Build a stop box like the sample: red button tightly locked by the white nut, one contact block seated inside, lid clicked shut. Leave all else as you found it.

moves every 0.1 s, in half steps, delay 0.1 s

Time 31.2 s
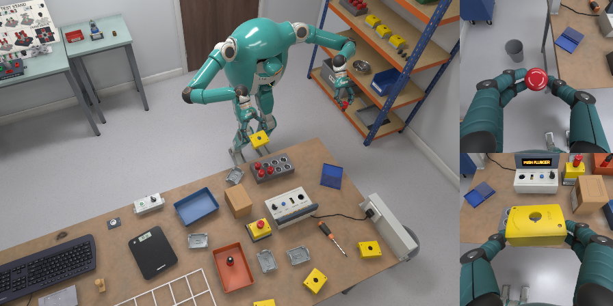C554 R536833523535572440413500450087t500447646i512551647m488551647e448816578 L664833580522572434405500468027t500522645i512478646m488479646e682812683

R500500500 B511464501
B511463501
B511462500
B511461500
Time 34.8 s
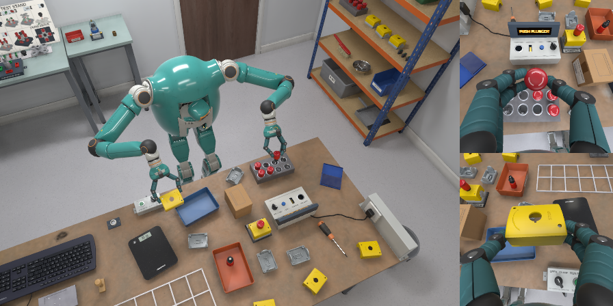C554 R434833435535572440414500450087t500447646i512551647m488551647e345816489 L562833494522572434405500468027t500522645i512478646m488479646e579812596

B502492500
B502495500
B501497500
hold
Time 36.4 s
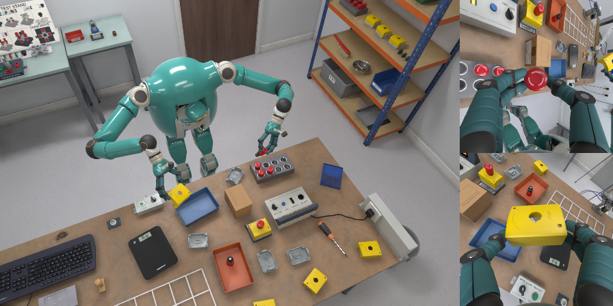C554 R444814431544571444452466419087t500447646i512551647m488551647e351803477 L544822492459571442433434467027t500522645i512478646m488479646e575816591

R540444500473462517500 L468472497515508561500
R540444503470464517500 L466472495518510561500
R541444505470466517500 L468474497520510560500
R543442508468468517500 L468474497520510560500
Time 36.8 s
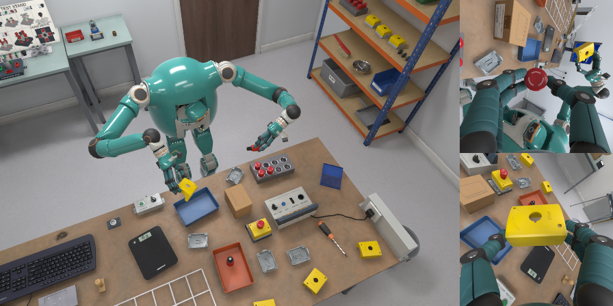C554 R453802432550566444482445419087t500447646i512551647m488551647e357797474 L536815492427550453467414460027t500522645i512478646m488479646e571823584

R544442509466470518500 L466472495521512559500
R544444509463472517500 L467472492523514558500
R544444512462472516500 L468470491528514554500
R545444514460474517500 L470470490532516553500
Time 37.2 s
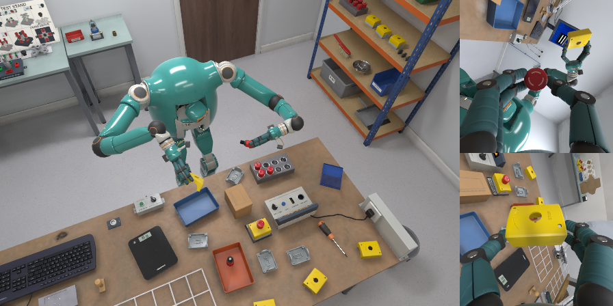C554 R463789433555558440508425434087t500447646i512551647m488551647e364790471 L529809491408519466502415447027t500522645i512478646m488479646e566829576

R545444517462478519500 L472468489532520553500
R546446518460480520500 L472470489534520552500
R546446518458482521500 L472468486534520549500
R547448520458486521500 L474468485537520547500
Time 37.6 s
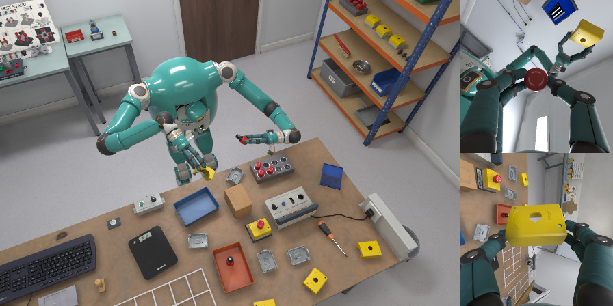C554 R473777437559548434529412462087t500447646i512551647m488551647e372783469 L522801489403487480524436427027t500522645i512478646m488479646e560834568

R546448521458488521500 L475468483541522545500
R547448523457488522500 L478468484544522542500
R545448524458488524500 L480468483544524539500
R545450524459490525500 L481466482546524538500
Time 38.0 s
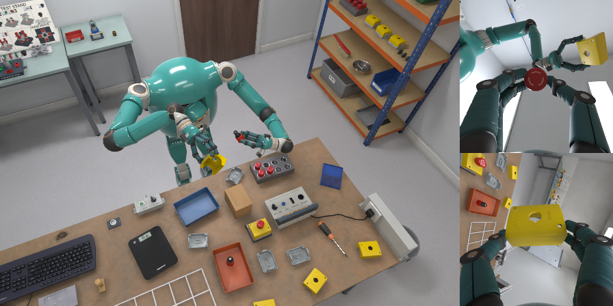C554 R483765441559535427547412495087t500447646i512551647m488551647e382775468 L517793485409460487526470408027t500522645i512478646m488479646e554838563

R545450524460494527500 L480466480545522537500
R545450524460494527500 L483466480547522537500
R545450527460496527500e544442519 L486466481551522535500
R543456528461496529500e536428528 L487464480551522532500
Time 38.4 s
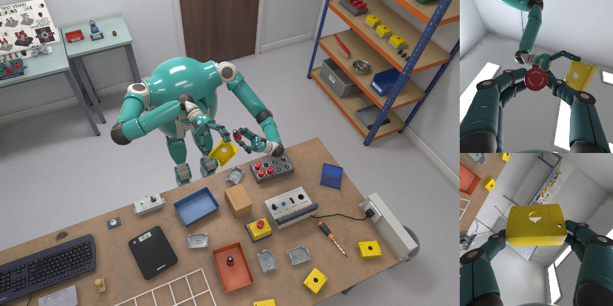C554 R493754446557524422563426524087t500447646i512551647m488551647e392765470 L513786481422440485512510401027t500522645i512478646m488479646e550841561

R539466533465496526500e530430530 L487464480551520532500e496512508
R532482536471498521500e526442528 L489466478551520532500
R523504538479498516500e521456524 L490472480546518528500
R518512541484498512500e515460524 L491472484538514521500
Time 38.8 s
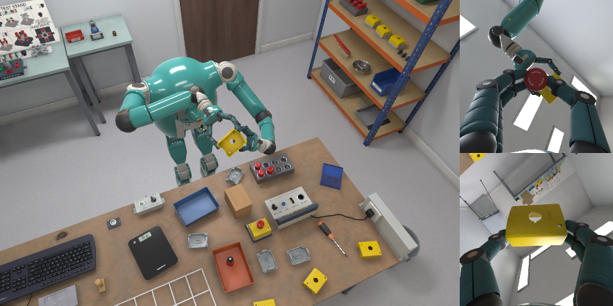C554 R502747453555514418575448541087t500447646i512551647m488551647e399751476 L511778476434431471489547412027t500522645i512478646m488479646e550844563

R509520536e510468520 L493478488529510516500
R503526525500500503500 L496488491521508512500
R500512513 L498492497510504507500
R500506503 L499498498504500502500
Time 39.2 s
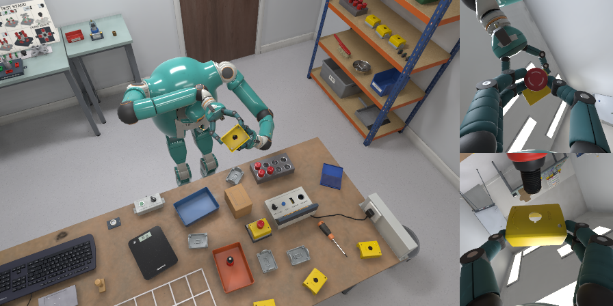C554 R504750460555510417577456546087t500447646i512551647m488551647e402745480 L510773473440430461475563427027t500522645i512478646m488479646e552842564

hold
hold
R500512513498500501500
R498524524
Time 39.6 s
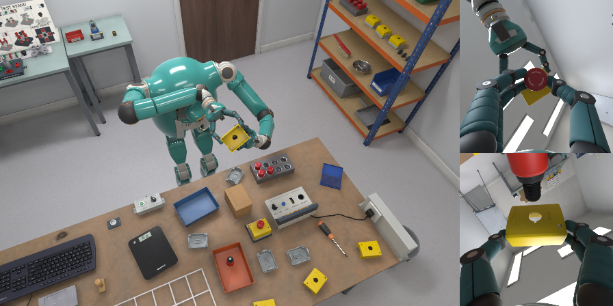C554 R504751460555511417577456546087t500447646i512551647m488551647e402745480 L510773472441430459474564428027t500522645i512478646m488479646e552842565

R497524527497500500500
R498516521497500500500
R498510511
hold
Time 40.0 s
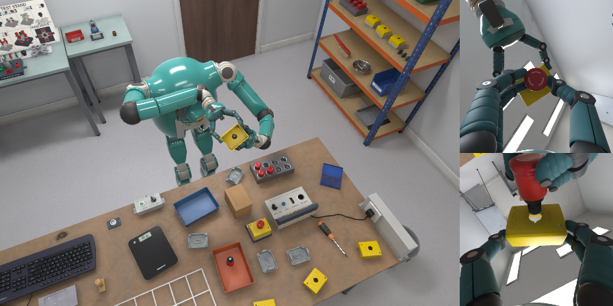C554 R503755465555509417577457547087t500447646i512551647m488551647e404746480 L510773472441430459474564428027t500522645i512478646m488479646e552842565

hold
hold
R501500502
R501504504499498498500
R499506506
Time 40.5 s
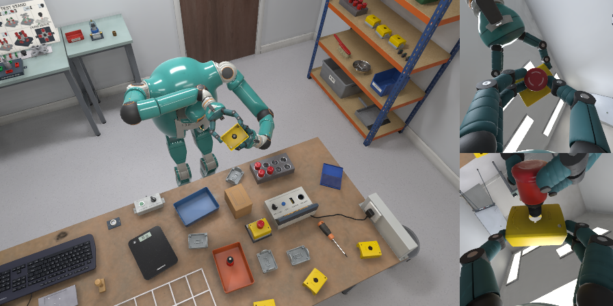C554 R503756466555509417577457547087t500447646i512551647m488551647e404746480 L510773472441430459474564428027t500522645i512478646m488479646e552842565

R499508506
R500508507
R500508510
R500508510
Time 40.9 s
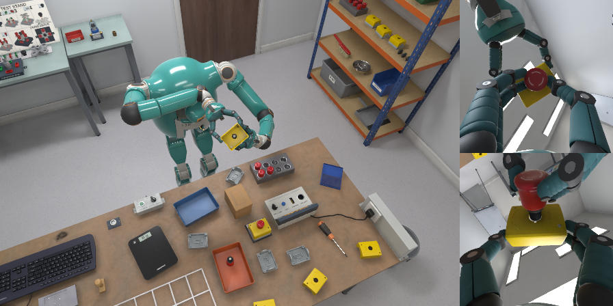C554 R503758468556509418577457547087t500447646i512551647m488551647e404746480 L510773472441430459474564428027t500522645i512478646m488479646e552842565

R500508507
R500508507
R500508507
R500508507
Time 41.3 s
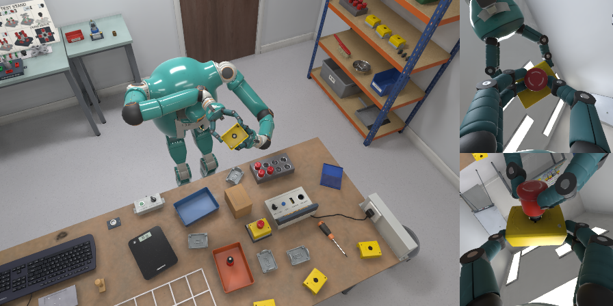C554 R503759469556509418576457548087t500447646i512551647m488551647e406747480 L510773472441430459474564428027t500522645i512478646m488479646e552842565

R500508507
R499508508
R499510508
R500510507
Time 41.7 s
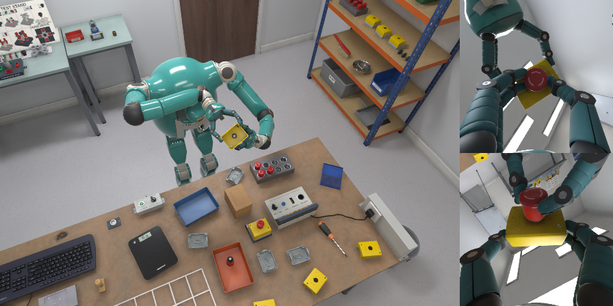C554 R503761471556508418576456547087t500447646i512551647m488551647e407747480 L510773472441430459474564428027t500522645i512478646m488479646e552842565

R500498500
R500496497
hold
hold
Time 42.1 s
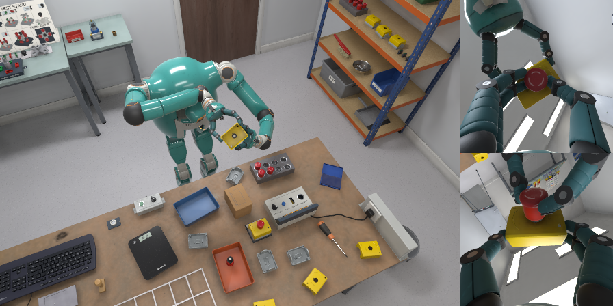C554 R503761471556508418576456548087t500447646i512551647m488551647e407747480 L510773473441430459474564428026t500522645i512478646m488479646e552842565

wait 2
Rt500512500i500490500m500490500
R500500500501500502500t500504500i500497500m500497500
Rt500499500i500501500m500501500
R500500503500500500500t500498500i500502500m500502500
R490498517t500497500i500503500m500503500
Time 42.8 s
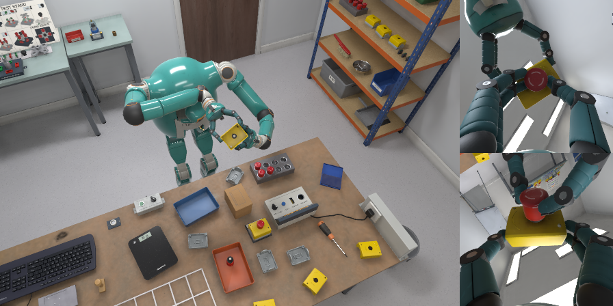C554 R503761471556509418577457547090t500445645i512552647m488552647e407747480 L510773473441430459474564428026t500522645i512478646m488479646e552842565

R475498533t500505500i500499500m500499500
R452500553506502498500t500512500i500493500m500493500e483462520
R430510557516504498500t500518500i500488500m500488500e470460520
R413528527534506499500t500501500i500498500m500498500
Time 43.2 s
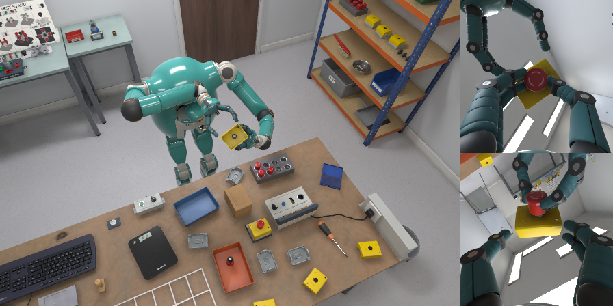C554 R496761479556511418577455546081t500452646i512550647m488550647e405743482 L510773472441430459474564428027t500522645i512478646m488479646e552842565

R402556486554508499500t500504500i500494500m500494500
R401564457564510499500t500502500i500489500m500488500 L499500498499500496500
R403568447567510500500t500506500i500489500m500489500 L498502497498500494500
R407568445566512501500t500508500i500488500m500488500e372562488 L499504498498500491500
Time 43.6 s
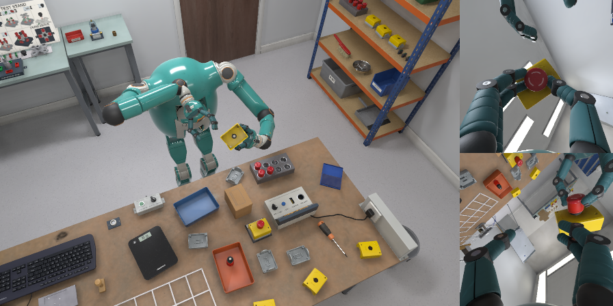C554 R475773476551542425578441520065t500458646i512540647m488540647e386746479 L510773472440431459475564428027t500522645i512478646m488479646e553842565

R407568445564516502500t500511500i500489500m500490500 L499504498499500488500
R405570443562520503500t500511500i500494500m500495500 L499506498498500484500
R407568445559522506500t500505500i500495500m500495500 L497506500496500481500
R407572445557524510500i500498499m500498499 L498508497494500479500
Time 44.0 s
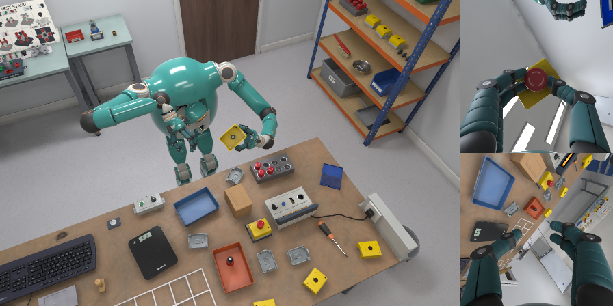C554 R454789464541574447579442481044t500469646i512530647m488530647e360758479 L509774472433437461482565427027t500522645i512478646m488479646e556839564

R405572446556528511500t500507498i500492498m500492498 L499508496494500479500
R403572447553534511500t500501500i500499500m500499500 L498508497493500478500
R405572449550538513500t500506498i500496499m500496499e469516515 L496510495493500478500
R403574450545544517500t500499501i500502501m500502501 L498508497493500478500
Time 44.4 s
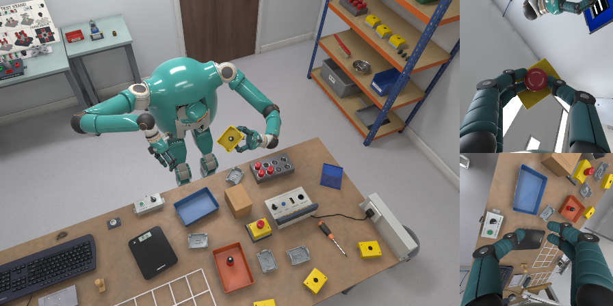C554 R433806454526593475574464443036t500472645i512525646m488526646e346765484 L508776472424447463492564424027t500522645i512478646m488479646e559833563

R404574452540550517500 L496508498492500479500i500513495m500509498
R405576453535554517500t500498501 L496514495490498480500
R408570456529556516500 L498508497489498478500
R410564462522558513500 L496506498487500480500
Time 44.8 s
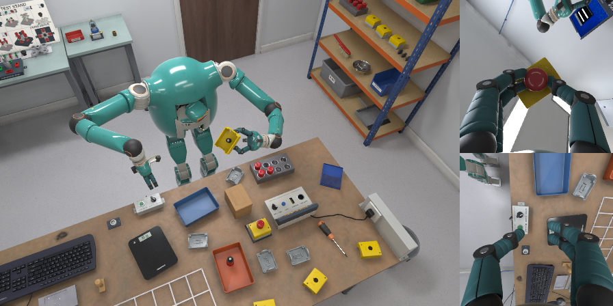C554 R412822444509600497548493413038t500472646i512526647m488527647e343769485 L507779471416457466503559419026t500522645i512478646m488479646e561827562

R415562466517560512500 L496508498486500481500
R417560469512564513500 L496510498486500481500
R421558471510564513500 L496510498486500481500
R424556472507564512500 L498508497485500484500
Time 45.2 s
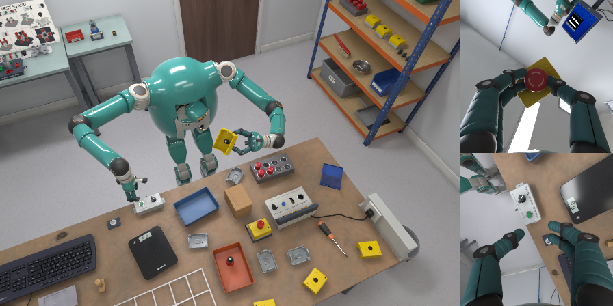C554 R393835437501600507504507400038t500472646i512527647m488527647e340773486 L506781470411467469511549414026t500522645i512478646m488479646e562823560

R425554473504564509500e489506508 L496508498484500485500
R428552476499564506500 L496508498482500486500
R430546480495564504500 L496508498482500486500
R431546481492566503500 L496510498482500486500
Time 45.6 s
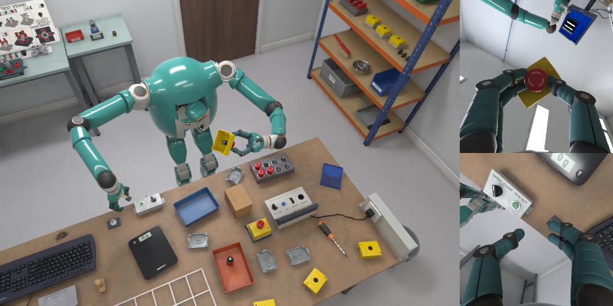C554 R377847432499600510456508410038t500472646i512527647m488527647e337775488 L506783470407474473516536408026t500522645i512478646m488479646e561821557

R434546482490564503500 L496510498480500487500
R434546482490564503500 L496508498482500489500
R438550484491562502500 L499508498484500492500
R452562486494548502500 L499506498485500494500
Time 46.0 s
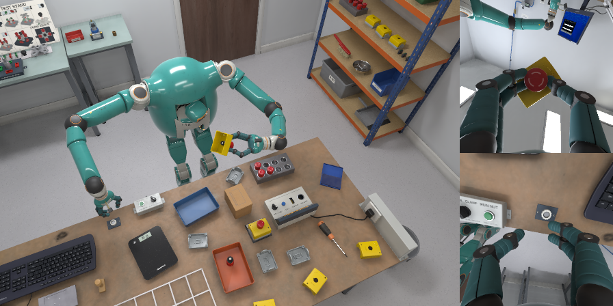C554 R363857428501600503419502441038t500472646i512527647m488527647e333777491 L505785470405479476519522404026t500522645i512478646m488479646e560820555

R468574491494532502500 L499506498487500492500
R485566496497516502500 L499504498491500494500
R494550499 L498502501492500496500
R499528498 L498502501
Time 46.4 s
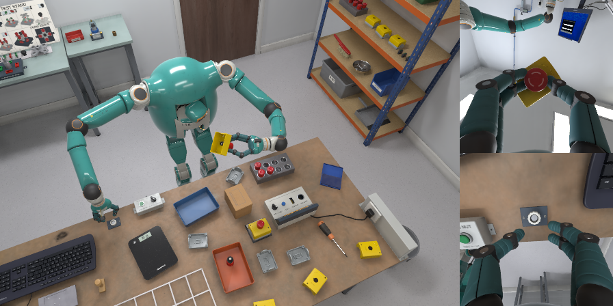C554 R357871426500600501409500460038t500472646i512527647m488527647e333782491 L504787469404482478520513403026t500522645i512478646m488479646e559820554

L500500500
hold
hold
R507512500499500498500
R513526498
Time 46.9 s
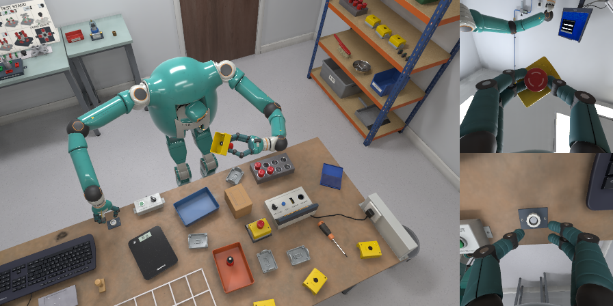C554 R357874426499600500409500459038t500472646i512527647m488527647e333783490 L504787470404482478520511403026t500522645i512478646m488479646e559820553

R512536496
R508538497e514514485
R502534499
R502524499
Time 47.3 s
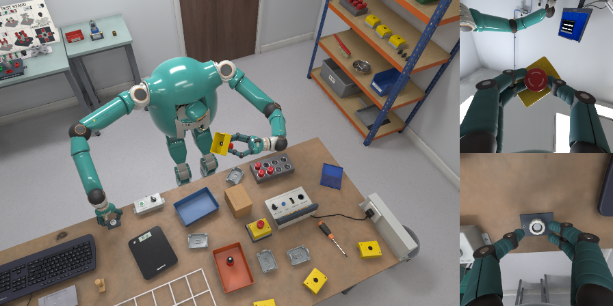C554 R359881425500600500409500459038t500472646i512527647m488527647e335787488 L504787469404482478520511403026t500522645i512478646m488479646e559820553

R500512500
hold
hold
hold
